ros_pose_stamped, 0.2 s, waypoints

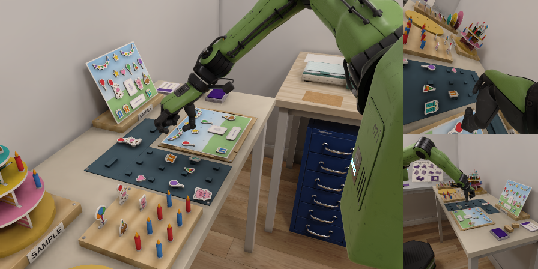R 492 -406 60, 13 -1 -99, 79 61 10, 23, tips 16 21 107, 16 74 108, 6 44 74, -10 40 66. Base. Camera 230 346 522, 21 -84 -51, -97 -24 -1
pose: {position: {x: 0.4920, y: -0.4056, z: 0.0599}, orientation: {x: 0.441, y: 0.895, z: 0.025, w: 0.058}}
gripper: {position: 0.0230}
thumb: {thumb_x: 0.0165, thumb_y: 0.0206, thumb_z: 0.1072}
index: {index_x: 0.0164, index_y: 0.0735, index_z: 0.1077}
middle: {middle_x: 0.0065, middle_y: 0.0437, middle_z: 0.0739}
ring: {ring_x: -0.0097, ring_y: 0.0400, ring_z: 0.0656}
base: {forward: 0.0000, left: 0.0000, turn_left: 0.000}

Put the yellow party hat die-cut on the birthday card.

pose: {position: {x: 0.4902, y: -0.3903, z: 0.0531}, orientation: {x: 0.509, y: 0.858, z: 0.031, w: 0.052}}
thumb: {thumb_x: 0.0165, thumb_y: 0.0206, thumb_z: 0.1067}
index: {index_x: 0.0163, index_y: 0.0734, index_z: 0.1076}
middle: {middle_x: 0.0065, middle_y: 0.0437, middle_z: 0.0735}
ring: {ring_x: -0.0097, ring_y: 0.0399, ring_z: 0.0648}
